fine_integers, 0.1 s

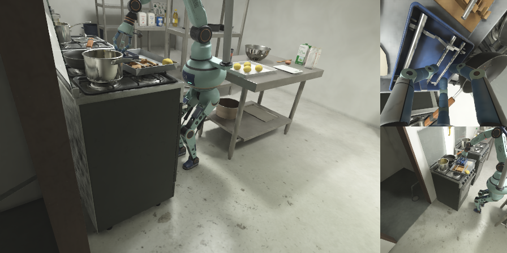R 536 -38 999, 40 5 -92, 91 11 40, 26, tips 0 -21 147, 18 11 146, -18 10 147. Base. Camera 1078 1317 1314, -56 -67 -49, -80 60 10
53641,-3849,99930,18769,21216,4458,2567,0,-2054,14658,1820,1087,14646,-1794,1044,14650,0,0,0

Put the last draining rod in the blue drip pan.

52360,-1369,102578,18772,21227,4444,2588,0,-1985,14666,1851,1093,14645,-1760,1007,14647,-2,-1,0
